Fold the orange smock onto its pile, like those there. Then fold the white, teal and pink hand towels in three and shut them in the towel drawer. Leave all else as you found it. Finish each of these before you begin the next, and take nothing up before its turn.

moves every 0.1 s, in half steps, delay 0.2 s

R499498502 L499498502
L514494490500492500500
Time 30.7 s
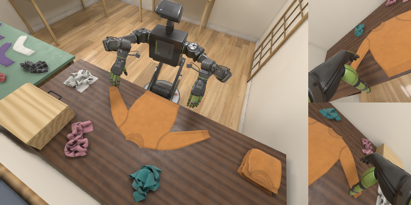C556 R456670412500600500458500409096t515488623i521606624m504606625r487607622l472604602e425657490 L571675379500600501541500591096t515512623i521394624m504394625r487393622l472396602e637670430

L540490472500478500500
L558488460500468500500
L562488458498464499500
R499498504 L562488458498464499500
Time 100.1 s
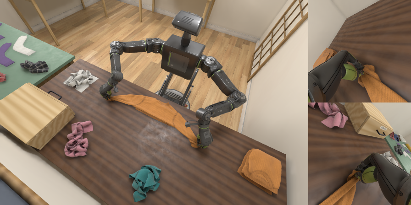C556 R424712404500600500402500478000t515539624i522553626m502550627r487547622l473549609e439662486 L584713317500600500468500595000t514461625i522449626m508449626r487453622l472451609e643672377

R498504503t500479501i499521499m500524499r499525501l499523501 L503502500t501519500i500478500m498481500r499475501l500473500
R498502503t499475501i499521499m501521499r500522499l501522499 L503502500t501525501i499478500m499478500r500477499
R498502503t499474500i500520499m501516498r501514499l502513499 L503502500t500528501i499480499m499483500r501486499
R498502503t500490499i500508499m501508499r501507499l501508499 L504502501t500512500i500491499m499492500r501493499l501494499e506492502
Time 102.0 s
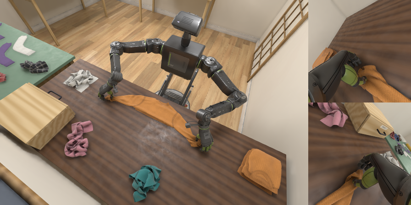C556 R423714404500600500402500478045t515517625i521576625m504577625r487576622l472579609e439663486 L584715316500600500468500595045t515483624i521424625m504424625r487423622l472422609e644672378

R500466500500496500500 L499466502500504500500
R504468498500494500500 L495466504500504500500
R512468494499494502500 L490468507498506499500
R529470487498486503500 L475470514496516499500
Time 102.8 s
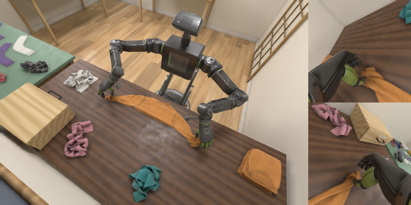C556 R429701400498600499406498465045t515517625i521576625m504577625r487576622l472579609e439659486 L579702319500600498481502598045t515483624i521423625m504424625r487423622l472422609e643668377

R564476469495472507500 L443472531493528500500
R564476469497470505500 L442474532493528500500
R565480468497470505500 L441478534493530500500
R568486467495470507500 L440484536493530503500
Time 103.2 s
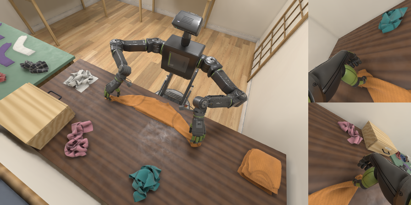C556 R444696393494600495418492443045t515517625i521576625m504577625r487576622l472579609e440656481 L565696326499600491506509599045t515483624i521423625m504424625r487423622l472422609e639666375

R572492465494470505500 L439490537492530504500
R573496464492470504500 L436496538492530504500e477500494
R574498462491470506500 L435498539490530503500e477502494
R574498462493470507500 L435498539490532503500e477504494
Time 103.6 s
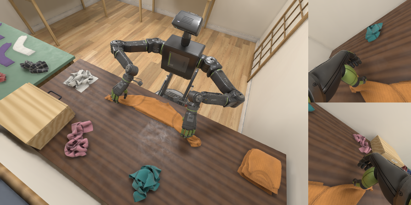C556 R456693386491599490431487428045t515517625i521576625m504577625r487576622l472579609e442655477 L553693332496599487525514596045t515483624i521423625m504424625r487423622l472422609e635667374

R569500466494472505500 L440500539492528504500e475506494
R544496480496482502500 L464496526496518502500
R516496494497492500500
hold
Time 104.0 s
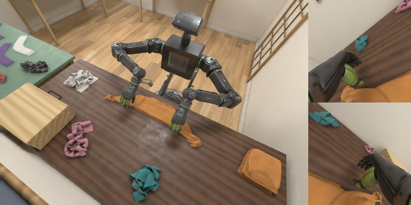C556 R473693376490598483451480415045t515517625i521576625m504577625r487576622l472579609e445655468 L538693340490598482547521586045t515483624i521423625m504424625r487423622l472422609e630667373

hold
hold
hold
R506512495503490500500 L481514509501510498500
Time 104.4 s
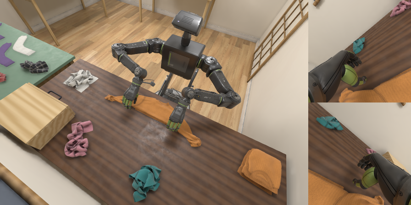C556 R474693376490598482453479414045t515517625i521576625m504577625r487576622l472579609e445655469 L537693341490598482548521585045t515483624i521423625m504424625r487423622l472422609e630667373

R514526488505480496500 L466530517502522497500
R518534486507476497500 L459538520505526496500
R518534486507474497500 L460536518505524496500
R518534486507474497500 L460536521505524496500
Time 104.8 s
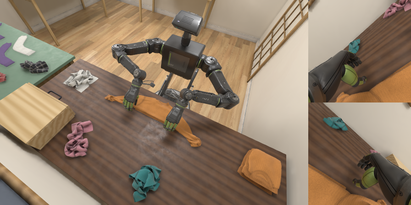C556 R476698374493598484463483409045t515517625i521576625m504577625r487576622l472579609e445658468 L531699343490598486559518579045t515483624i521423625m504424625r487423622l472422609e627670372

R518532488505476496500 L460536521505526496500
R518530488505474496500 L463534520505526496500
R514530490506476499500 L470532518503524495500
R512526497503486500500 L481528516502514497500
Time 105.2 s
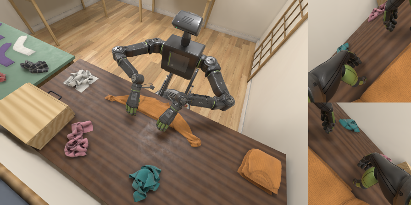C556 R480705371497599488478487403045t515517625i521576625m504577625r487576622l472579609e446660467 L524706347490599491571513569045t515483624i521423625m504424625r487423622l472422609e623672372

R510522503 L490522515
R507520507 L498518513e500502500
R506516509500500500500 L502516511e504504501
R504512508 L504512508
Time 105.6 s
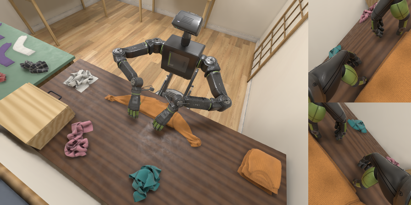C556 R482711370499599490487490401045t515517625i521576625m504577625r487576622l472579609e446663466 L520712350492599493577511563045t515483624i521423625m504424625r487423622l472422609e619675372

R504508505 L504508508
R503506507 L505504506
R503504507 L504502505
L502500504
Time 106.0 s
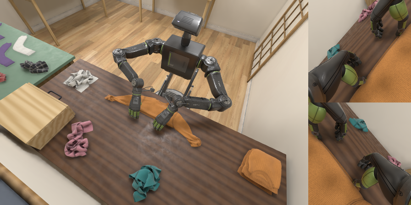C556 R483714371499599490487490401045t515517625i521576625m504577625r487576622l472579609e446665466 L520715352492599493577511563044t515483624i521423625m504424625r487423622l472422609e620676372

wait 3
R502498501 L502500501
R502500501
R502502501 L500502503t499500500
R502502501 L499502502
R500504500 L500502500
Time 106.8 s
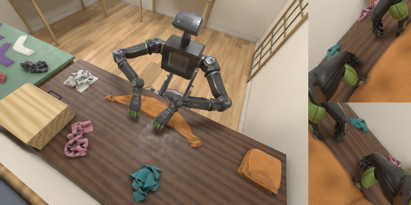C556 R483714372499599490487490401044t515517625i521576625m504577625r487576622l472579609e446665466 L521716352492599493577511563044t515482624i521423625m504424625r487423622l472422609e621677372

L500502500t500501501
R500502503t501500499 L502502501
hold
hold
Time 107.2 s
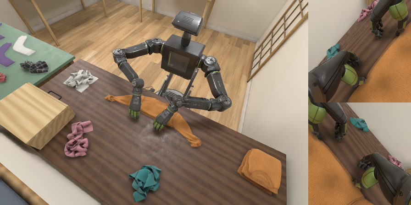C556 R483715372499599490487490401044t515517624i521576625m504577625r487576622l472579609e446665466 L520716352492599493577511563044t515482625i521423625m504424625r487423622l472422609e620677372

Lt500502500
Rt501500501
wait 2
R498502496 L498502496
R494502488 L494502488
R490502483 L491502481
R488502479 L490502480
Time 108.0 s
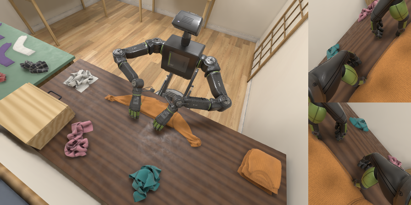C556 R483715371499599490487490401045t515517624i521576625m504577625r487576622l472579609e446665466 L520716352492599493577511563045t515483625i521423625m504424625r487423622l472422609e620677372

R488500479 L488500479
R490500480t499501500 L488500479t500499499
R488500479 L490500480t500498499
R488500479 L490498480
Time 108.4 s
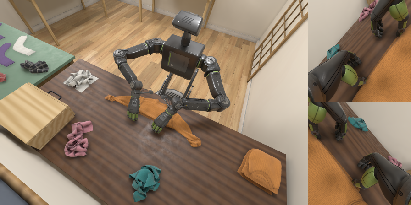C556 R481715367499600490487490401045t516516625i521576625m504577625r487576622l472579609e447665464 L518716347492599494577510563047t515485625i521423625m504424625r487423622l472422609e617677372

R488500482 L490498480t500498500
R488500482t499502500 L488498479t500498500
R490500486 L490498486
Lt500498500
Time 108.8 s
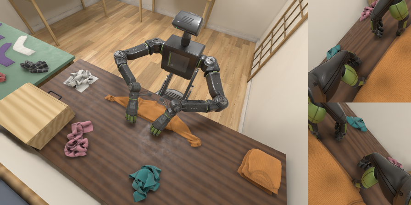C556 R478714362499600490487490401045t516517625i521576625m504577625r487576622l472579609e449666461 L515716342492599494577510563045t515484624i521423625m504424625r487423622l472422609e614677372

R500500500 L500498500
Rt499501500
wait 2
Lt500499501
hold
R498492499t499492500i500508500m500507500r500508500l501506500 L500492500
R498478496t499490500 L500482497
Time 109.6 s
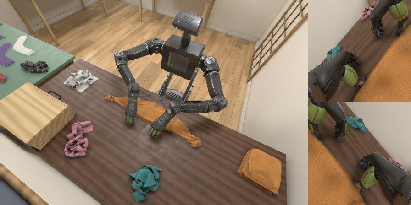C556 R477714361499599490487490401044t515517625i521576625m504577625r487576622l472579609e449666460 L514716341492599493577511563044t515482624i521423625m504424625r487423622l472422609e613677372

R500466497t500490499 L495476497t500500499
R504464505t501496500l500503500 L494474498t500501499
R513470517503500500500t501500500 L490478503500506500500
R524474532508504499500 L485482507499514502500t500501500
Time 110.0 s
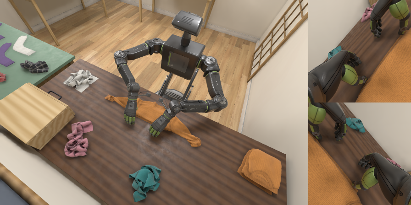C556 R477711360499599490487490401060t514509624i521584625m504583625r487584622l473585609e450664460 L514713340492599493577511563043t515481625i521423625m504424625r487423622l472422609e613675371

R535478544511506498500 L480486508499520502500
R540482554511506498500 L477490511500522500500
R542482557512506497500 L476492513500522500500
R543484560514506498500 L473492513500522500500
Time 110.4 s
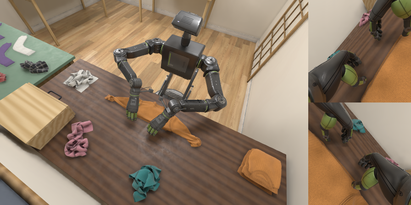C556 R482705368500600496484496401060t515509624i521584625m504584625r487584622l472587610e449659462 L510710341491599494583511554044t515483624i521423625m504424625r487423622l472422609e609674371

R542484557514506498500 L475492511500522500500
R542484557514506498500 L476492513500522500500
R545484554514506498500 L477492511500520500500
R549488552514506498500 L476494513499520502500
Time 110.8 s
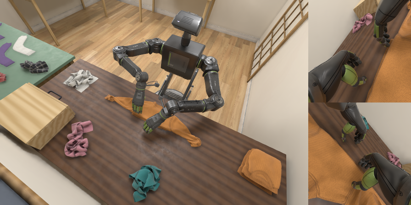C556 R492702381502600505479505402060t515509624i521584625m504584625r487584622l472587610e448656463 L504708344490599496591511539044t515483624i521423625m504424625r487423622l472422609e604674371

R554494541512506497500 L478496514499520502500
R561498529511506498500 L482500514500518500500
R568504519511506498500 L485504514500516500500
R574508514511508498500 L484506516500516500500
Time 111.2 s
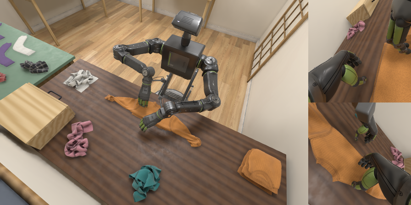C556 R501701390504599513475514404060t515509624i521584625m504584625r487584622l472587610e450653461 L500708346489599497596511527044t515483624i521423625m504424625r487423622l472422609e601674372

R575510509510508497500 L485506514500516500500
R575510509511508495500 L486504517500514500500
R556506508510506497500 L490502515500510500500e489496502
R527502504 L495500507
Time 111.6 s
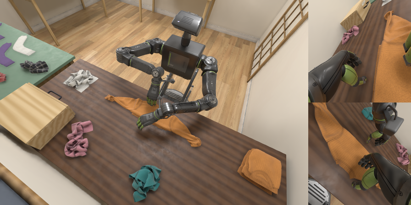C556 R516702393506598521471521407060t515509624i521584625m504584625r487584622l472587610e457652451 L496709349489599498598511515044t515483624i521423625m504424625r487423622l472422609e597675373

L499498502499502502500
hold
hold
hold
